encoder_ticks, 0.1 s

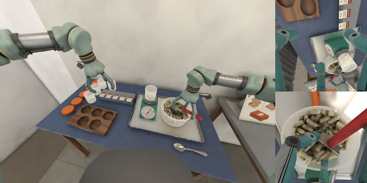R joints 99 51 -104 105 -123 102 69, 495 -302 911, 4 -8 -100, -67 74 -9, 88, tips 0 -10 147, 66 42 145, -54 42 145. L joints 120 40 -107 99 -96 95 33, 514 184 1069, 10 -15 -98, 99 13 9, 96, tips 0 56 147, 48 -28 147, -49 -28 147. Torso joints 325. Base. Head 0 40. Camera 112 0 1369, 76 0 -65, 0 -100 0
3179,2631,869,3240,654,3211,2836,88,0,-10,147,66,42,145,-54,42,145,3417,2506,832,3170,955,3132,2425,96,0,56,147,48,-28,147,-49,-28,147,325,0,0,2048,2048,2504

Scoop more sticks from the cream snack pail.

3168,2753,930,3331,676,3099,2785,74,0,12,133,66,31,146,-48,21,147,3417,2506,832,3169,955,3132,2424,96,0,56,146,49,-28,147,-49,-28,147,325,0,0,2048,2049,2504
